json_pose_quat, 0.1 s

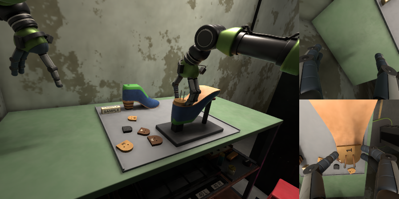R 411 -213 173, 0 0 -100, -99 17 0, 53, tips 0 -35 145, 12 36 146, -12 35 146. L 690 223 227, 25 -2 -97, -72 -67 -18, 126, tips 0 75 145, 12 -74 147, -12 -74 147. Base. Camera 96 241 342, 71 -62 -33, -64 -77 9
{"right": {"position": [0.411, -0.213, 0.173], "rotation": [0.001, -0.645, 0.764, 0.000], "gripper": 0.053, "thumb": [0.000, -0.035, 0.145], "index": [0.012, 0.036, 0.146], "middle": [-0.012, 0.035, 0.146]}, "left": {"position": [0.690, 0.223, 0.227], "rotation": [0.044, -0.906, 0.404, -0.119], "gripper": 0.126, "thumb": [0.000, 0.075, 0.145], "index": [0.012, -0.074, 0.147], "middle": [-0.012, -0.074, 0.147]}, "base": [0.000, 0.000, 0.000]}

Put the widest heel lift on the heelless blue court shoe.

{"right": {"rotation": [0.002, -0.645, 0.764, 0.000], "gripper": 0.038, "thumb": [0.000, -0.031, 0.144], "index": [0.012, 0.032, 0.146], "middle": [-0.012, 0.032, 0.146]}}
